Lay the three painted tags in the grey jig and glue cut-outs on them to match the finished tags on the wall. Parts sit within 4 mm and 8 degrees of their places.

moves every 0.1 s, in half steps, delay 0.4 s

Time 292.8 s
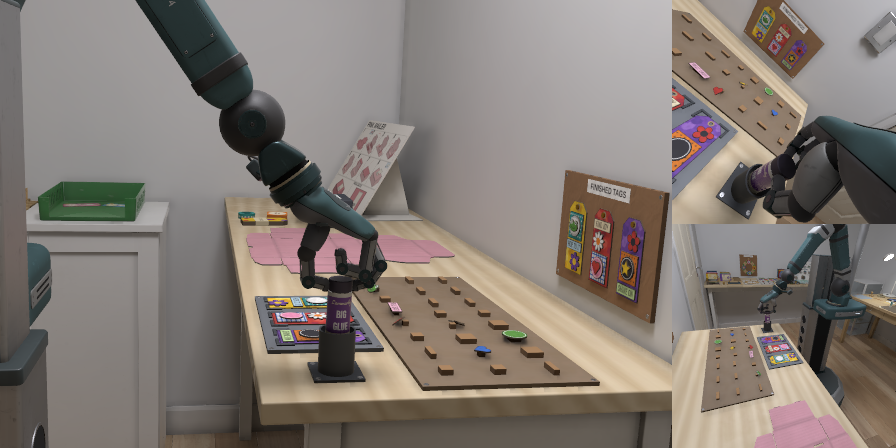C510 R501555476500600500599500511013t517526607i518566608m506544566e414437463

R478490571500482500500
R471508589500478500500
R467520599500474500500
R466528602500474500500
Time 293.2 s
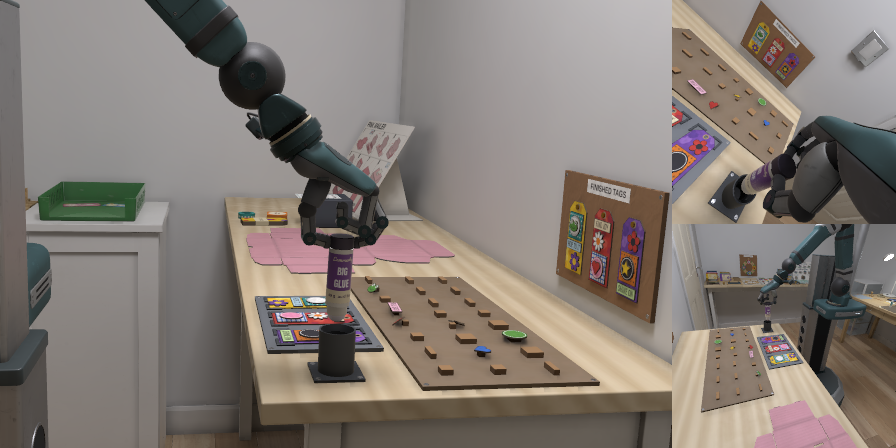C510 R500542478500600500599500513014t517527607i518566608m506545563e404434462

R466532602502474501500
R466534602502476501500
R467532599502476501500
R469528593502478501500
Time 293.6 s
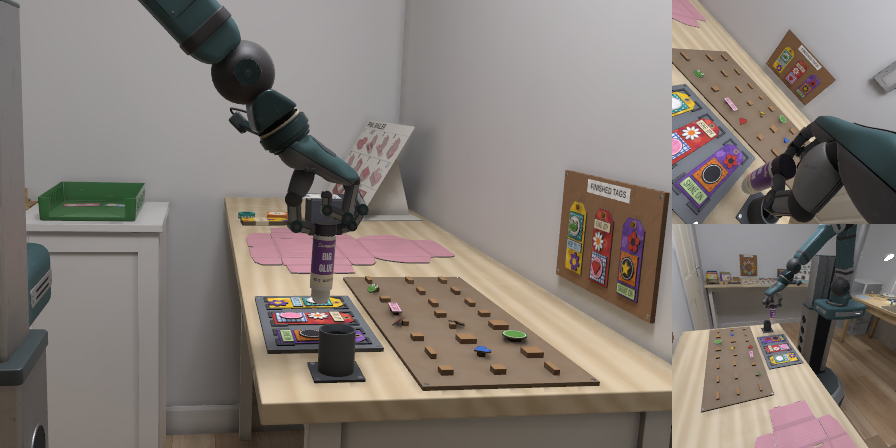C510 R495542495500600500596500528014t517527607i518566608m506545563e402434464

R474522574502482501500
R480516552502488501500
R487510529502494501500
R495504513
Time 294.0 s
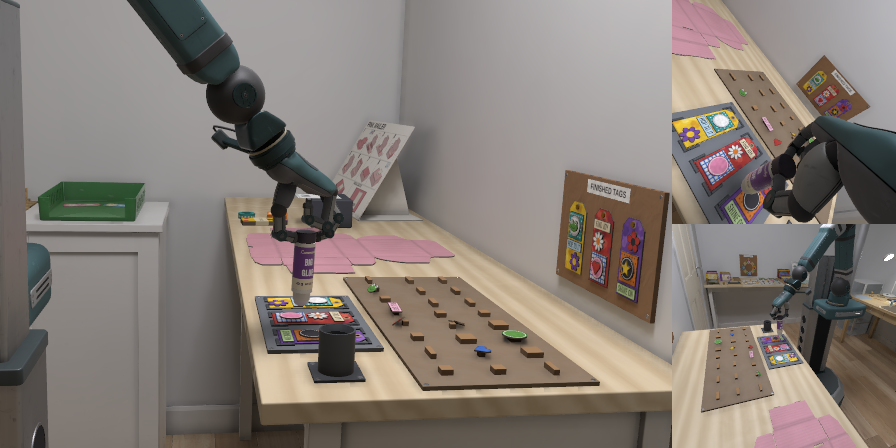C510 R488549515500600500589500546014t517527607i518566608m506545563e407436470

hold
hold
hold
hold
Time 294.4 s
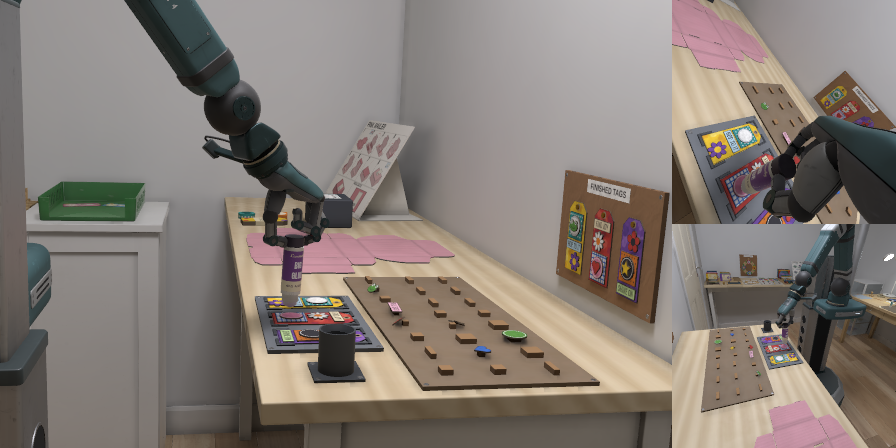C510 R484553526500600500584500554014t517527607i518566608m506545563e410437475

R503508499
R505516498
R504518500
R502516501
R500500500
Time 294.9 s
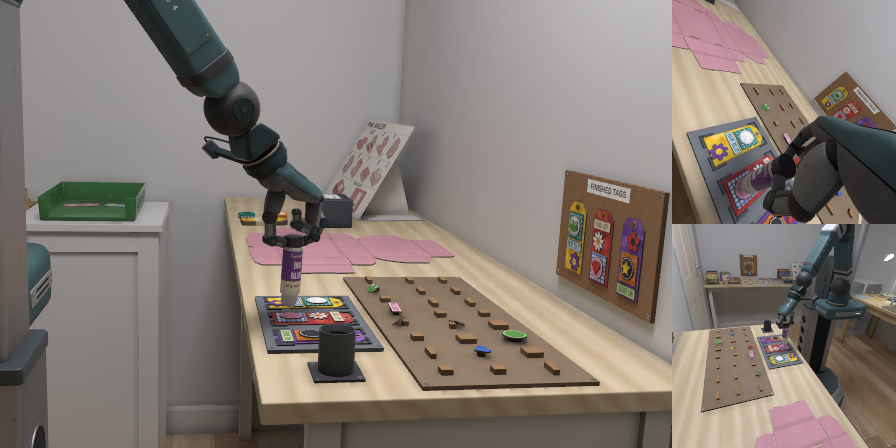C510 R484553527500600500584500554014t517527607i518566608m506545563e410437475

R500484500
R505482515501498498500
R513486533500494500500
R523494553500492500500
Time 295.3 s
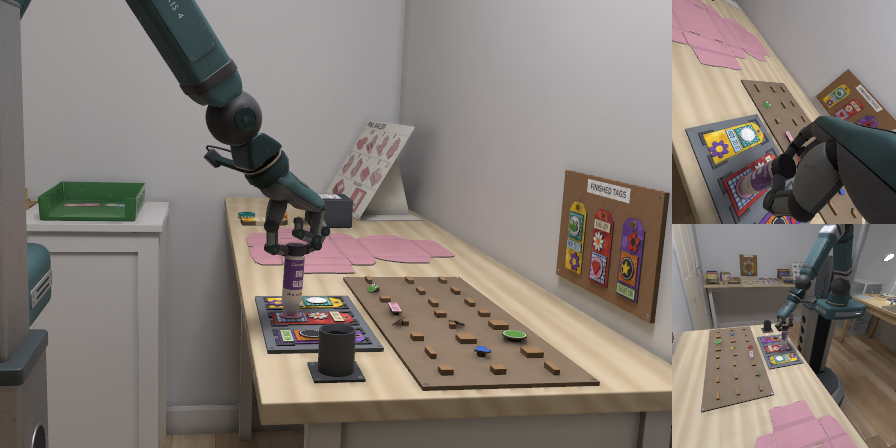C510 R485557527500600500584500554013t517527606i518566608m506545563e413438476

R529498571500490500500
R529500575500490500500
R528500573500492500500
R521506557503494499500
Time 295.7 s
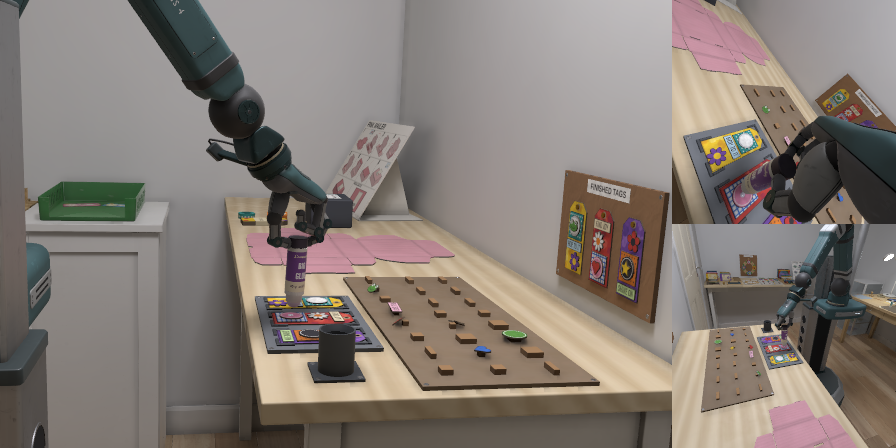C510 R486554530500600500583500555013t517527606i517566608m506545563e412438477

R512512537503496499500
R504516517
R500514504
R500498500
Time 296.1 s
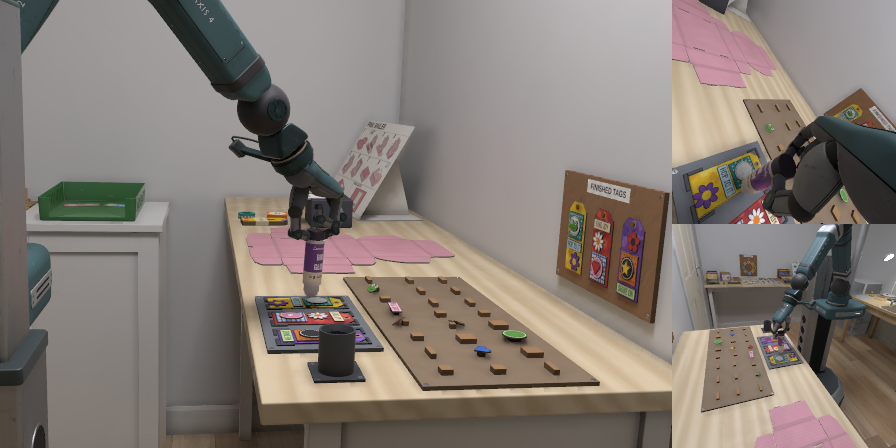C510 R492554546500600499579501561013t517527606i517566608m506545563e419443485

R498484499
R498478499
R500482500
R500490500i501492496
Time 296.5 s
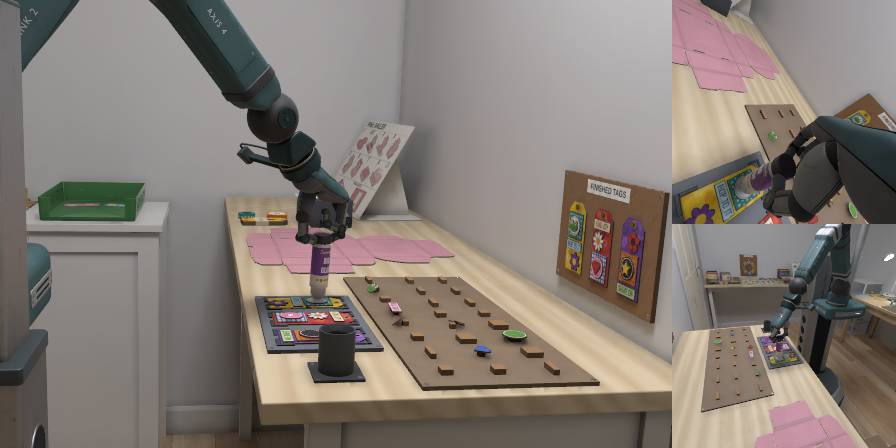C510 R494557550500600500578500562013t517527606i517566608m506545563e422446488

hold
R500500500
hold
R501498496
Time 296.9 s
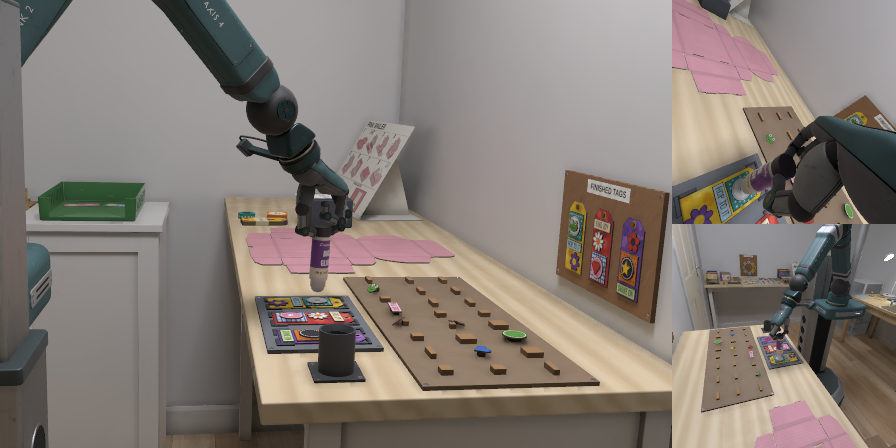C510 R494553550500600500578499562013t517527606i517566608m506545563e420444487

R501496479500504500500
R503492458500508500500t500506498
R506484434500512500500
R508480411500516500500i502491496
R511478397500518500500
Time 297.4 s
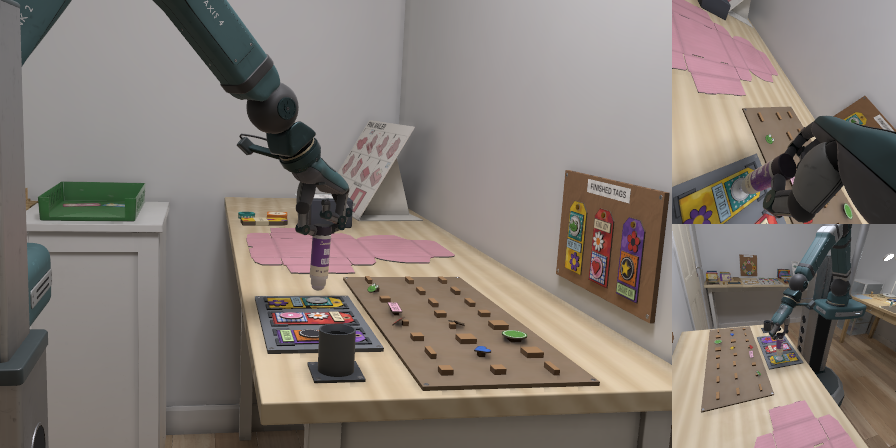C510 R494553550500600500578500562013t517527606i517566608m506545563e420444486

R511476391499520502500
R512476389499522502500
R512478389500524500500
R513478387498524499500
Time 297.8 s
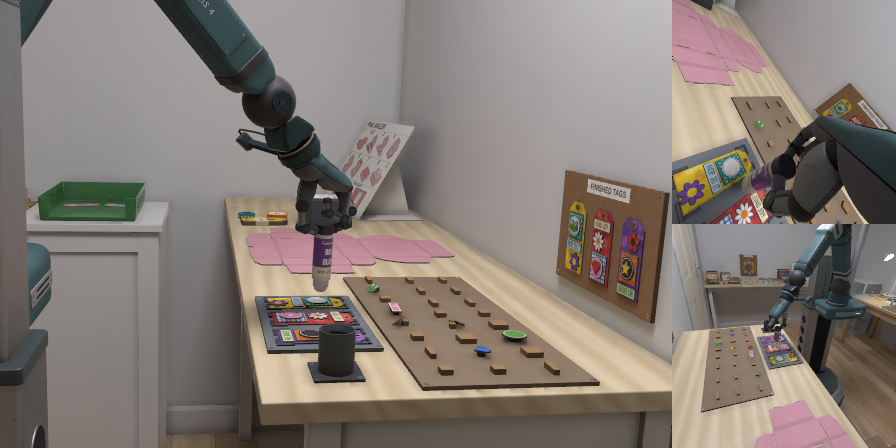C510 R495550537500600501583499555014t517527607i517566608m506545563e417440480

R513478385497524501500
R513478385497526501500
R511480385498526499500
R511488391498524499500
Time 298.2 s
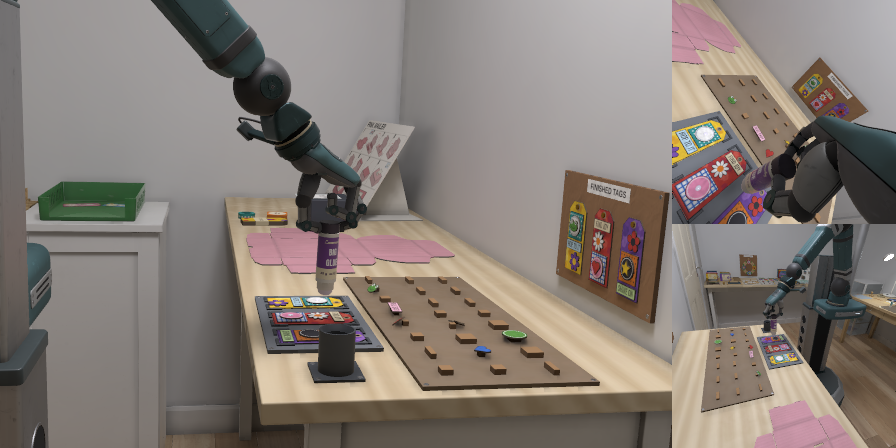C510 R497545514500600501591499540013t517527607i518566608m506545563e410436470

R510500405498522499500
R509524435500516500500
R505548463t500505498i501492496
R502556484497502501500
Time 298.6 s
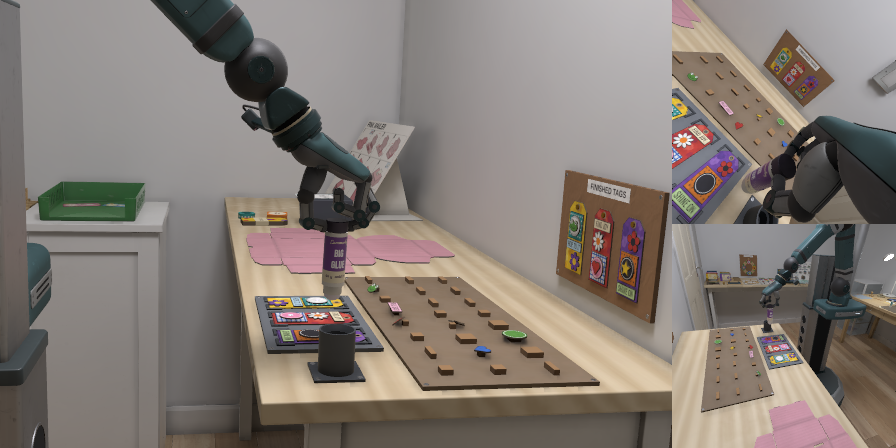C510 R500540491500600501597500523013t517527607i518566608m506545563e404434464

R501554492
R501544496
R501532498
R500520500
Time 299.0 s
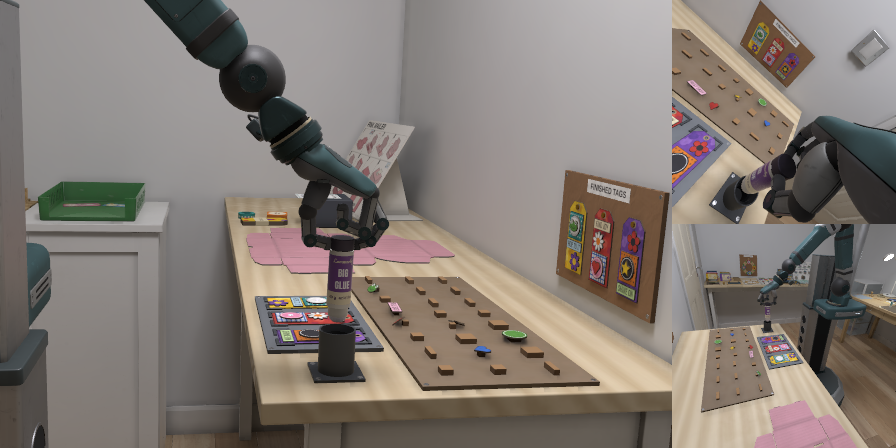C510 R501545477500600501599500511014t517527607i518566608m506545563e406435462

R498510499t500504498i501494497
Rt500501499i500498499
R500500500t500499500i500501500
Rt500496500i500503500
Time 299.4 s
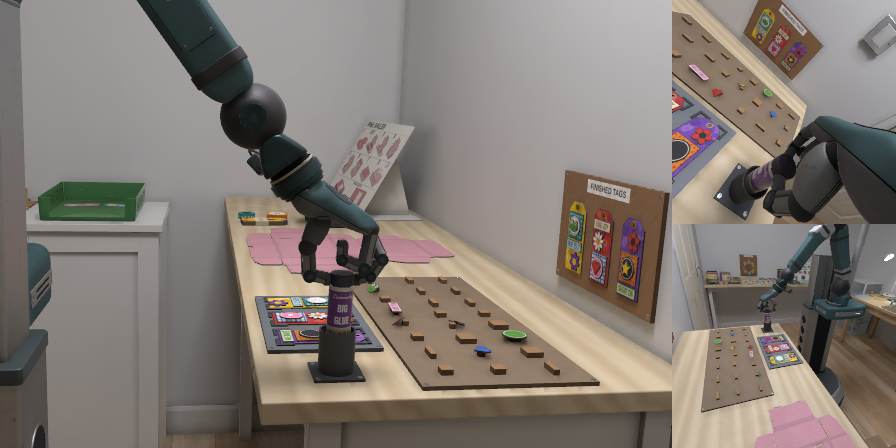C510 R501555476500600500599500511014t517527607i518566608m506545563e414437463

Rt499494501i499505500
Rt498491501i499509499m500499505
Rt499495500i499507500m500498507
Ri500504500m500499509
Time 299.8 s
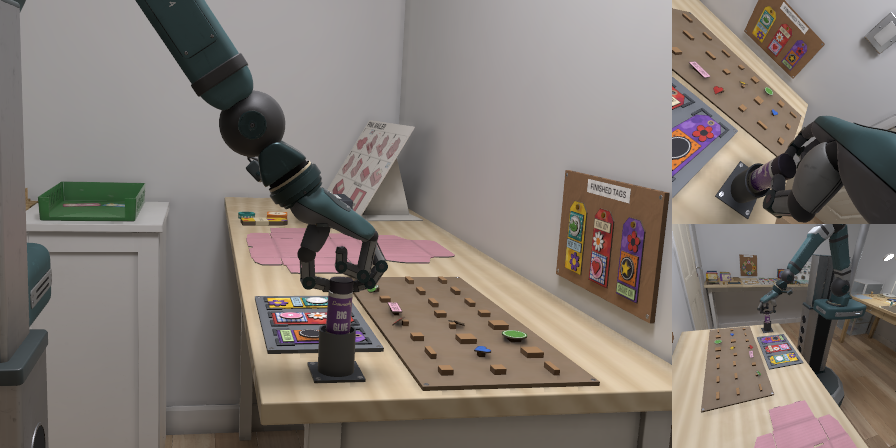C510 R501556476500600500599500511014t518526607i517567608m506545563e415437463

Rm500500506
Rm500501504
hold
hold
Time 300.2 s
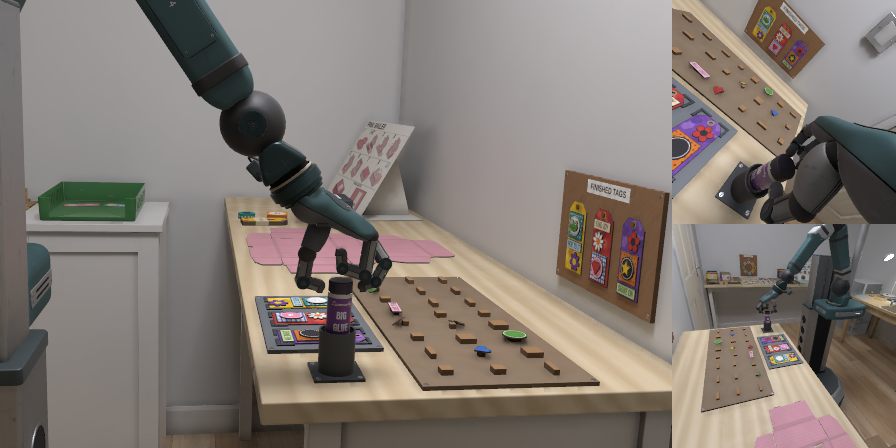C510 R501556476500600500599500511026t516518608i516575607m506543567e415437463

R500492500m500500501
R500482500t500501500i500499500
R500468504t500503499i500497499m500500499
R506460513500498500500t500501500i500499500m500500501
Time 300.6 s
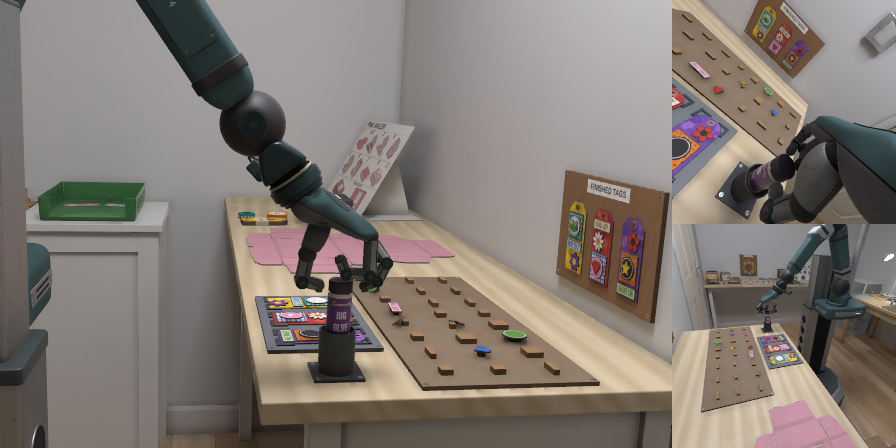C510 R501556476500600500599500511027t516518607i517576608m506544573e415437463

R517472534499492502500m500500501
R528492557499488504500m500500501
R538510576500484506500
R542522586500482506500
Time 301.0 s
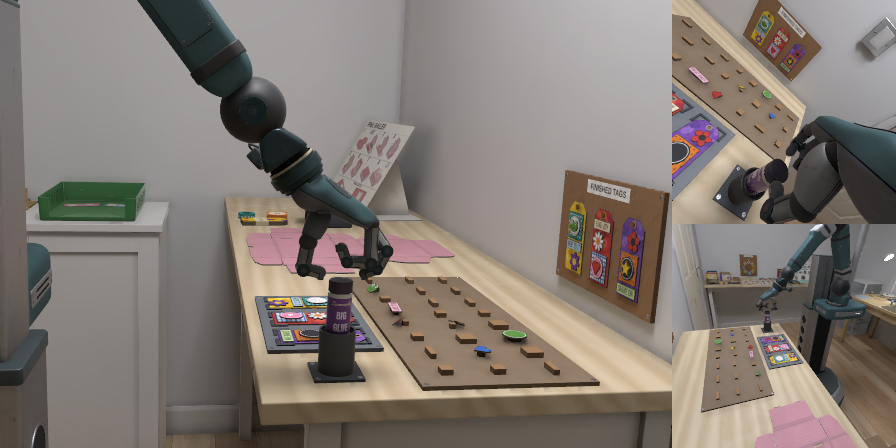C510 R501551477500600500599500511024t516519607i517574607m506544574e412436463

R540538588499484504500
R537550584499486504500
R535558582499486504500
R535560577499488504500
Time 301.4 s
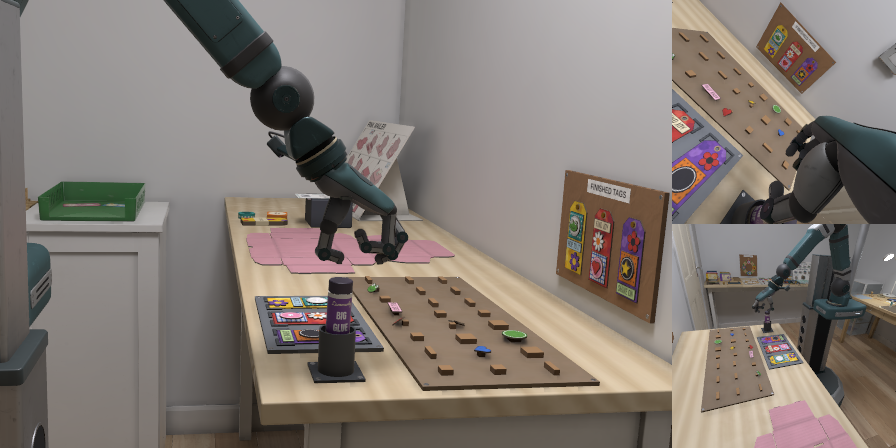C510 R508550489496600499598504521025t516519607i517574608m506544575e416438465

R534558575499490502500
R530554569499490502500
R523542553499492502500
R516528536
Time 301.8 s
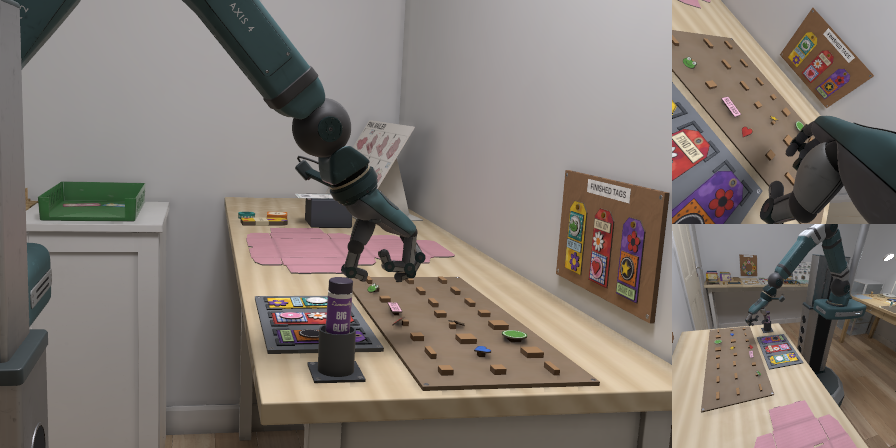C510 R516562507493600497594508532025t516519607i517574608m506544575e430446474

R507514520500498500500
hold
hold
hold
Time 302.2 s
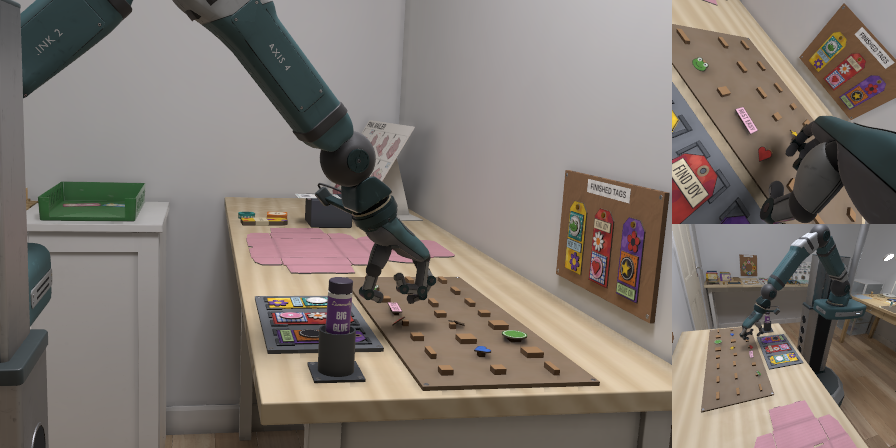C510 R522572519490599496592511538025t516519607i517574608m506544575e441456482

R499514502
R499526502
R500524500
R498518499
